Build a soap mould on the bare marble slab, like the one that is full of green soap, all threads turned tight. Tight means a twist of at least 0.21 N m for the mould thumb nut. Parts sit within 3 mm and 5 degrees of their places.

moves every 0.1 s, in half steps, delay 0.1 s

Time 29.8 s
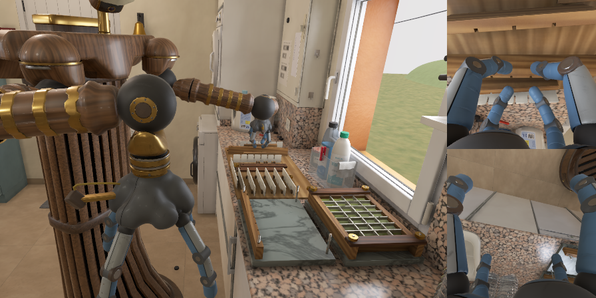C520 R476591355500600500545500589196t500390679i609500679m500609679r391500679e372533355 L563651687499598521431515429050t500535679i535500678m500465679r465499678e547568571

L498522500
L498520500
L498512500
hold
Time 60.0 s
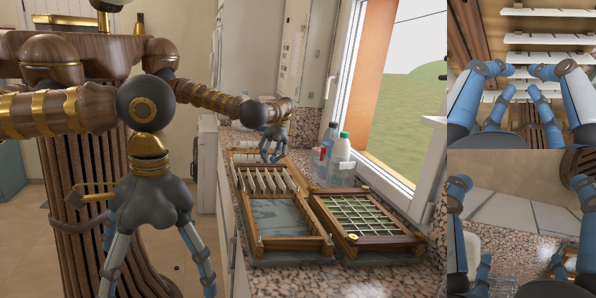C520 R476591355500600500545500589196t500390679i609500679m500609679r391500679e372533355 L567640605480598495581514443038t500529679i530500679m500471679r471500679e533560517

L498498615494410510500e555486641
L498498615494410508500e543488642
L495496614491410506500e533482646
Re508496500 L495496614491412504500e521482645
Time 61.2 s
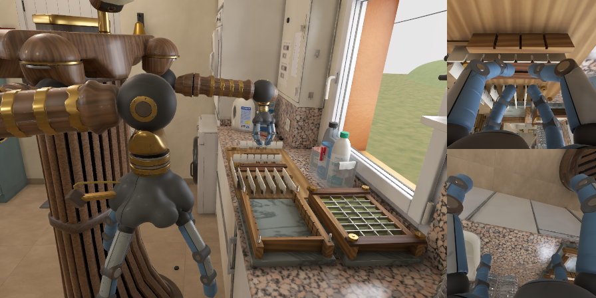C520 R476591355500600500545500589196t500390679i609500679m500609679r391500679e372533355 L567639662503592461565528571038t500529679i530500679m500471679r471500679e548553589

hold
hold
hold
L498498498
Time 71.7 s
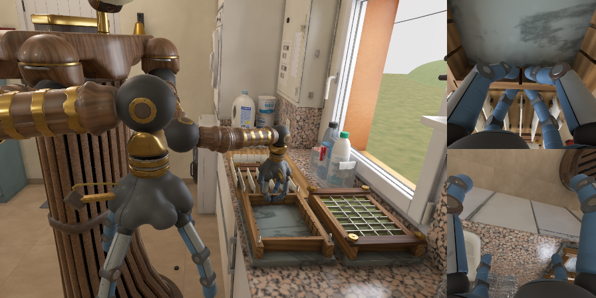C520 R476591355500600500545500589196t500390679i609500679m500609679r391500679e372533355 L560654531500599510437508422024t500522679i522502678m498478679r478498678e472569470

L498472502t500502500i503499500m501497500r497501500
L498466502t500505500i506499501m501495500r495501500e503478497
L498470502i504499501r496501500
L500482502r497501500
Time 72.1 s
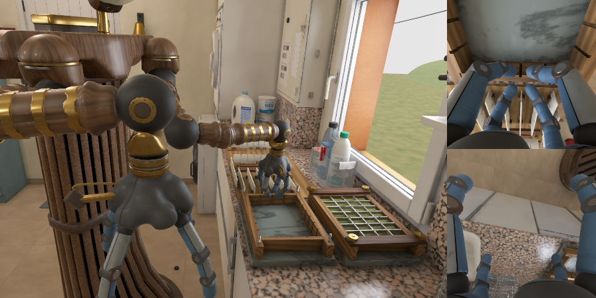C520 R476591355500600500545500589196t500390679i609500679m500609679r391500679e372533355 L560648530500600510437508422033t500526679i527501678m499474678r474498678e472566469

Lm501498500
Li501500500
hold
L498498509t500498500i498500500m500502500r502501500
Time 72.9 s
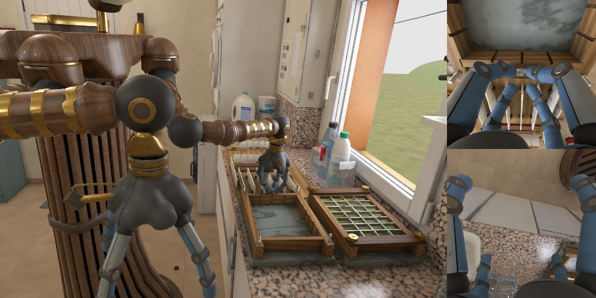C520 R476591355500600500545500589196t500390679i609500679m500609679r391500679e372533355 L560646539500599510437508423029t500524679i525500679m500475678r475500678e475565470

L497490622496500501500t500498499i497500499m500502499r502500499
L497490622t500495498i493500497m500507497r507500497
L497492622498502498500t500499500i499500500m500501500r501500500
L495492622498502498500t500498499i496500498m500504499r504500499e583506557
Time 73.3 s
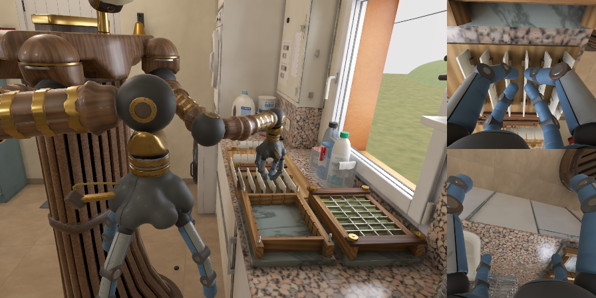C520 R476591355500600500545500589196t500390679i609500679m500609679r391500679e372533355 L560644564500600508437506423020t500519677i519500677m500480677r480500677e492566478

L495490624498500500500t500497499i494500498m500505498r505500498e587504566
L497490624498500500500t500501501i501500501m500499501r499500501e587504575
L497492624498500500500t500499499i498500499m500501499r501500499e584504581
L497492624498500500500t500503502i505500503m500496503r496500503e579506585
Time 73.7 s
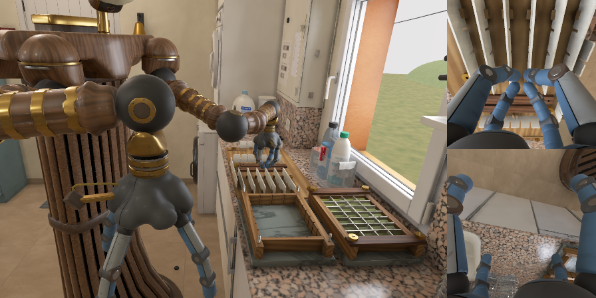C520 R476591355500600500545500589196t500390679i609500679m500609679r391500679e372533355 L559642591500600505436504423017t500518678i517500677m500482677r482500677e511567493

L495492624498500498500e574506592
L495490622i504500502e570502599
L497490622498502500500e564502600
L497492622498502500500e559500606
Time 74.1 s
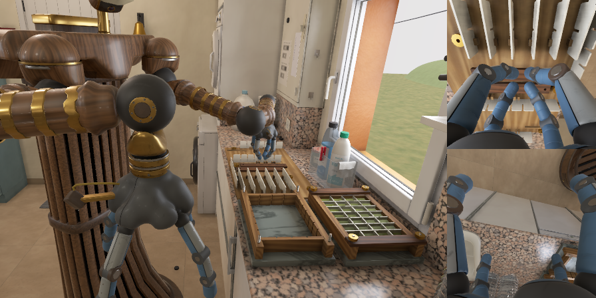C520 R476591355500600500545500589196t500390679i609500679m500609679r391500679e372533355 L559640617500600503436502423022t500521679i521500679m500479679r479500679e529567513

L495492624
L497490624498500498500
L497492620e538494610
L495492614500500498500
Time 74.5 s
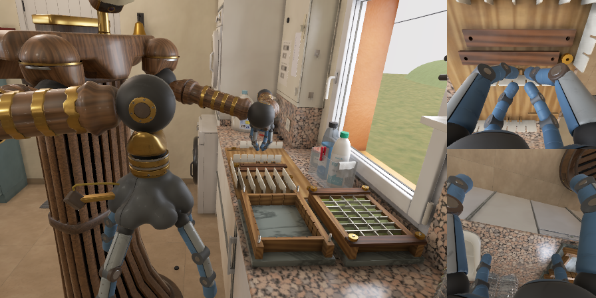C520 R476591355500600500545500589196t500390679i609500679m500609679r391500679e372533355 L559639644499600500435500424022t500521679i521500679m500479679r479500679e541567538

L496492591
L496494564
L499496531
L498498509
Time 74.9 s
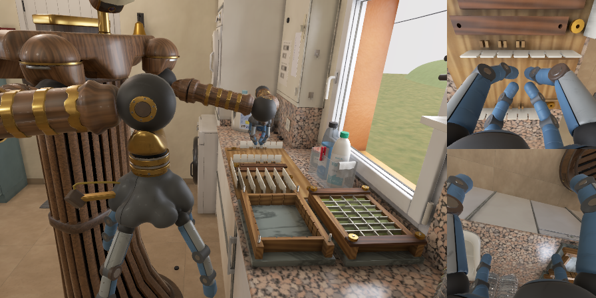C520 R476591355500600500545500589196t500390679i609500679m500609679r391500679e372533355 L558637661500600500435500424022t500521679i521500679m500479679r479500679e546566558

hold
L498498500500500500500
hold
L498500502
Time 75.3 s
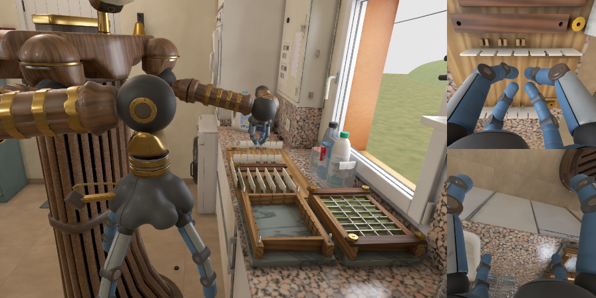C520 R476591355500600500545500589196t500390679i609500679m500609679r391500679e372533355 L559637662500600500435500424022t500521679i521500679m500479679r479500679e546566559

hold
hold
L500500498
hold
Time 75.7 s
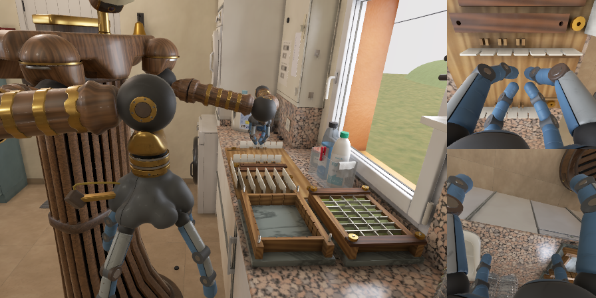C520 R476591355500600500545500589196t500390679i609500679m500609679r391500679e372533355 L559637662500600500435500424022t500521679i521500679m500479679r479500679e546566559

L498500498
hold
hold
hold
L500516490
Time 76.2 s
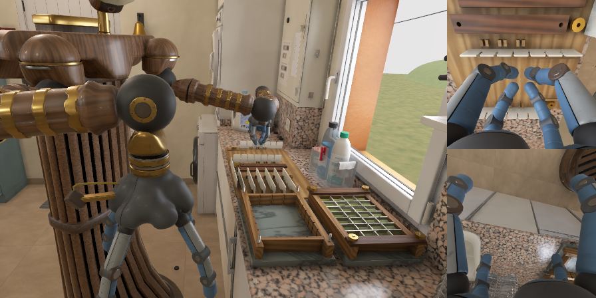C520 R476591355500600500545500589196t500390679i609500679m500609679r391500679e372533355 L559638661500600500435500424022t500521679i521500679m500479679r479500679e546566559

L501536477e493518477
L501556475e490526476
L500564482e489530480
L498558490e491528490
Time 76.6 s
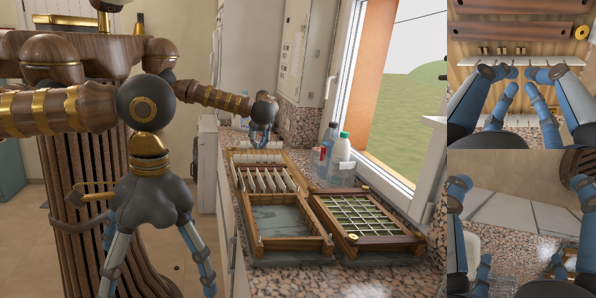C520 R476591355500600500545500589196t500390679i609500679m500609679r391500679e372533355 L559645657500600500435500424022t500521679i521500679m500479679r479500679e545569555

L498544498
L498534500
L498526502
L498514502
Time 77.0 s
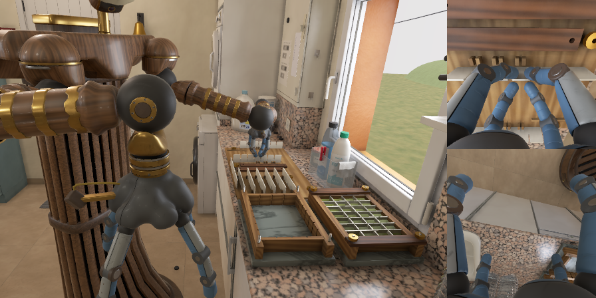C520 R476591355500600500545500589196t500390679i609500679m500609679r391500679e372533355 L559656656500600500435500424022t500521679i521500679m500479679r479500679e543575554

L498504500
hold
hold
Lt500497500i497500500m500504500r504500500
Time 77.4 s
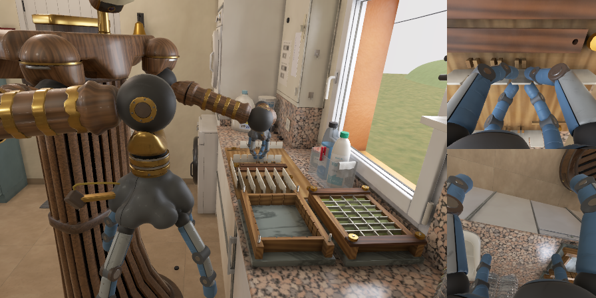C520 R476591355500600500545500589196t500390679i609500679m500609679r391500679e372533355 L559657656500600500435500424022t500521679i521500679m500479679r479500679e543576554

Lt500494500i495500500m500506500r506500500
Li495500500
Lt500494499i494500499m500506499r506500499
Lt500494499i494500499m500506499r506500499
Lt500499500i495500500m500504500r501500500
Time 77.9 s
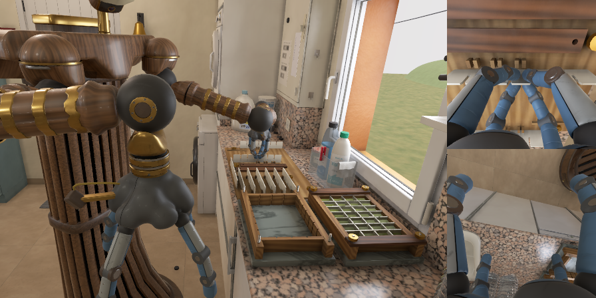C520 R476591355500600500545500589196t500390679i609500679m500609679r391500679e372533355 L559657656500600500435500424011t500515679i516500679m500484679r484500679e543576554

Lt500498499i499500499m500503498r503500498
Lt500495497i495499496m501507495r508501495
L498498502t500493496i492499495m501510494r511501494
L498482502m501509495
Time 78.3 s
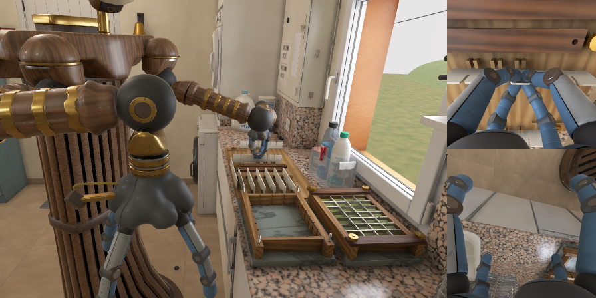C520 R476591355500600500545500589196t500390679i609500679m500609679r391500679e372533355 L559657656500600500435500424008t500514679i514501679m499486679r486499679e543576554

L499464496500504500500
L504448470500520500500
L509442441500540500500e492478438
L513448413500558500500e483482416
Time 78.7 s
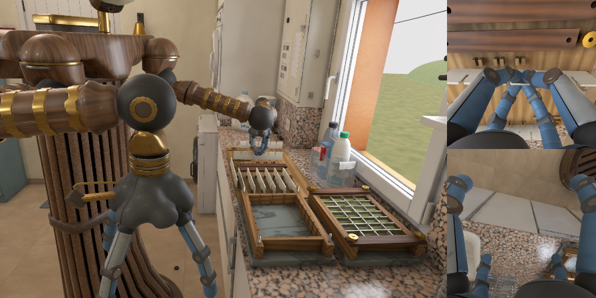C520 R476591355500600500545500589196t500390679i609500679m500609679r391500679e372533355 L559651653500600500430500428006t500513679i513501678m499487678r487499679e543574551

L516456398500568500500e474490405
L516464392498570500500e465500401
L514468392498568502500i493498496m501508496r509503496e460502405
L514472392498566502500e456500407
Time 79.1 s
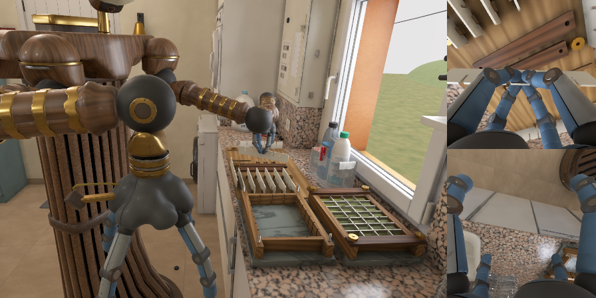C520 R476591355500600500545500589196t500390679i609500679m500609679r391500679e372533355 L563641632501600501405501468006t500513679i513501678m499487678r487499679e537571531

L516476390498564500500e453496412
L516478390498556500500e447498414
L516484390498548500500e444500418
L513490388498542500500e441500423
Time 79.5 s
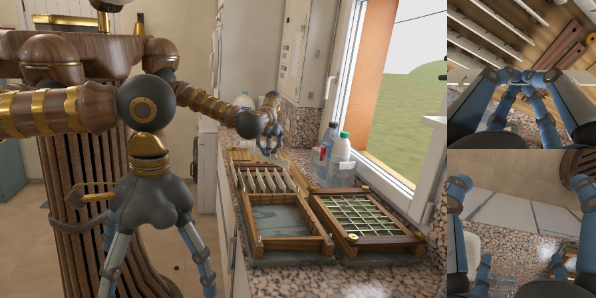C520 R476591355500600500545500589196t500390679i609500679m500609679r391500679e372533355 L566635607500600501401500515006t500513679i513501678m499487679r487499679e527571512

L512494389498536500500e438500426
L512496389498528500500e435498429
L512498389498520500500e436496437
L512498389498514500500m503507496r509504495e435494441
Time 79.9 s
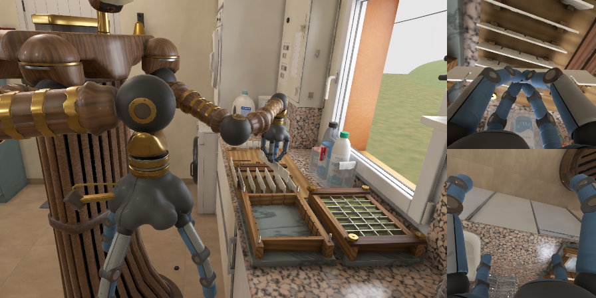C520 R476591355500600500545500589196t500390679i609500679m500609679r391500679e372533355 L569634582500600501409500542006t500513679i513501678m499487678r487499679e513571495

L509500387498512500500e437494447
L509500387498510500500e437492451
L512500389500510500500e441494458
L512498389500510500500e444494463
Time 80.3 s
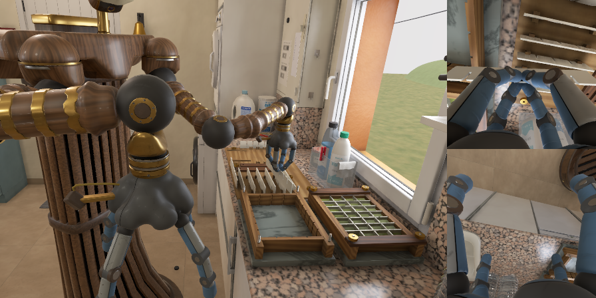C520 R476591355500600500545500589196t500390679i609500679m500609679r391500679e372533355 L571634556500600500414500551006t500513679i513501678m499487678r487499679e498570483

L509500387498510500500e447492467
L509502387498510500500i494497497r509505495e453490472
L510502389498510500500
L512502389498510498500
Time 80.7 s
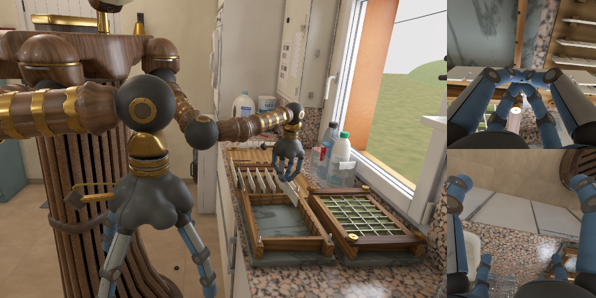C520 R476591355500600500545500589196t500390679i609500679m500609679r391500679e372533355 L573634531500600501418499557006t500513679i513501678m499487678r487499679e486568475

L512502389498508498500
L510506391498508500500e470494486
L508510402498508500500e477490489
L505516431498506498500
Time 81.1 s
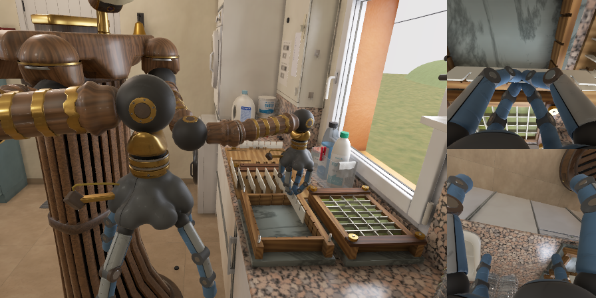C520 R476591355500600500545500589196t500390679i609500679m500609679r391500679e372533355 L576635506500600501422499562006t500513679i513501678m499488678r487499679e477567472

L502520463
L501514487i494496497m504506497
L500502500
hold
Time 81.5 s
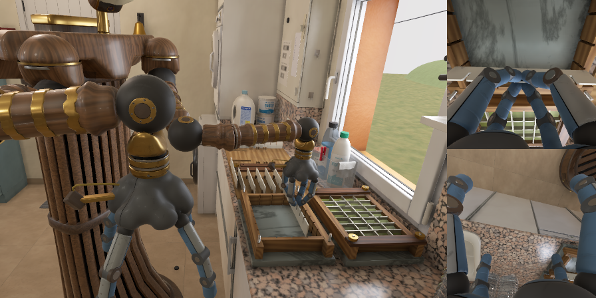C520 R476591355500600500545500589196t500390679i609500679m500609679r391500679e372533355 L576639495500600501423500564006t500513679i513501678m499488678r487499679e475568471

hold
hold
hold
L499498504
L499498506
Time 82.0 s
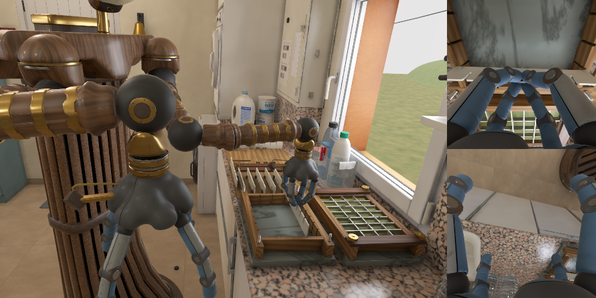C520 R476591355500600500545500589196t500390679i609500679m500609679r391500679e372533355 L576639495500600500423500564006t500513679i513501678m499487679r487499679e475568471

hold
hold
hold
L497498503498500498500
L497498505495498497500
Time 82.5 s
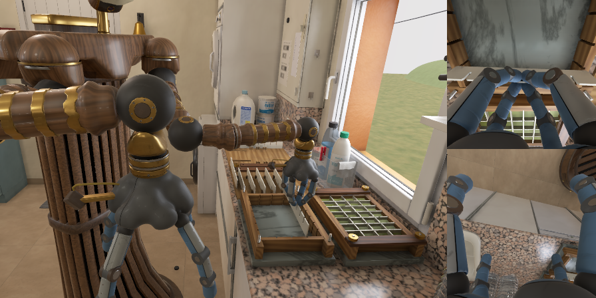C520 R476591355500600500545500589196t500390679i609500679m500609679r391500679e372533355 L576639495500600500423500564006t500513679i513501678m499487679r487499679e475568471

L497498505
hold
hold
hold
L498504502
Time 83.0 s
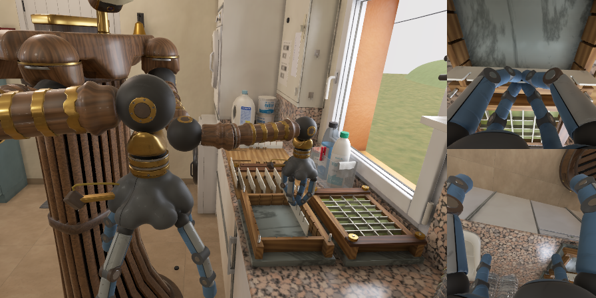C520 R476591355500600500545500589196t500390679i609500679m500609679r391500679e372533355 L576638496501600498423502564006t500513679i513501678m499487679r487499679e474568470

L498510502t499494496i494495496m505506496r509506494
L499512504
L499516504
L498526502
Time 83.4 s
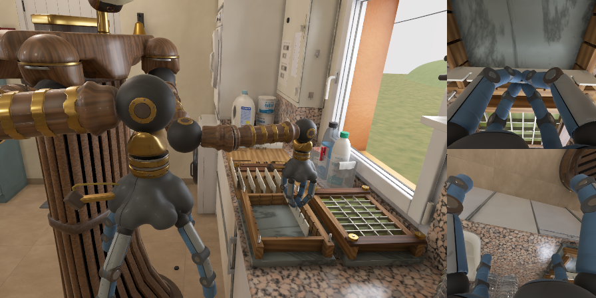C520 R476591355500600500545500589196t500390679i609500679m500609679r391500679e372533355 L576641496501600498423502564006t500513678i513501677m499487678r487499678e474569471

L498534502
L498536502e503516505
L499534504e505512505
L499526504
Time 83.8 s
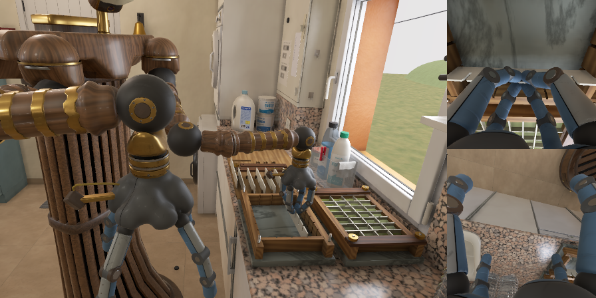C520 R476591355500600500545500589196t500390679i609500679m500609679r391500679e372533355 L576648495501600498423502564006t500513678i513501677m499487678r487499678e474572472

L498516502
L498506502
L498500502
hold
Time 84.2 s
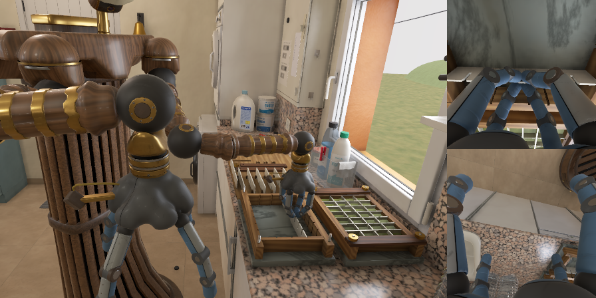C520 R476591355500600500545500589196t500390679i609500679m500609679r391500679e372533355 L576652496501600498423502564006t500513678i513501677m499487678r487499678e474574472

hold
Lt500497499i497497499m502503499r504503498
L498496502t500501500i499500500m500501500r501500500
Li501500500m500499500r499500500
L498492502t500502500i502500500m501498500r499500500
L499470504t500502499i503499499m501498499r498501499
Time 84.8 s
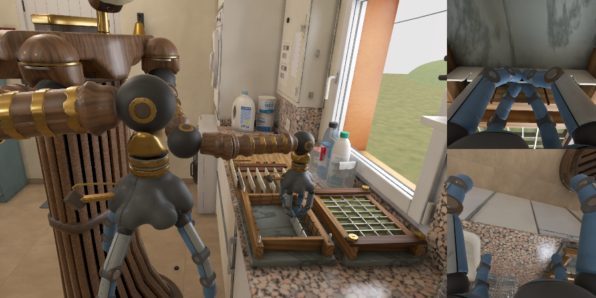C520 R476591355500600500545500589196t500390679i609500679m500609679r391500679e372533355 L576651496501600498423502564009t500514678i514501678m498486679r486499679e474574472

L499448513500498500500t500503499i503499499m501497499r497501499
L499448549500496500500t500505500i506499501m501495500r494501500e516476500
L498464591500492500500e530482507
L497482613498486500500t500503501m500496501
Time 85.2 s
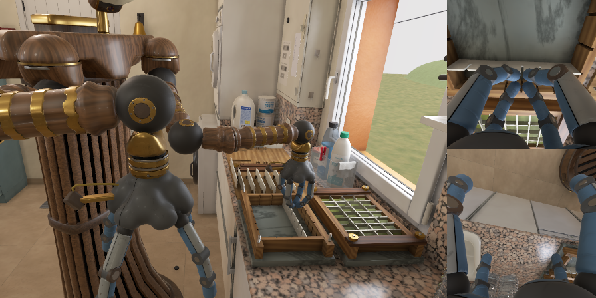C520 R476591355500600500545500589196t500390679i609500679m500609679r391500679e372533355 L576642502502600498421503562017t500519678i518500678m500482678r482499678e475571471

L497494622500480502500
L495498622500476502500e547510524
L495498622500474500500e551500525
L495496622502474500500e554500529
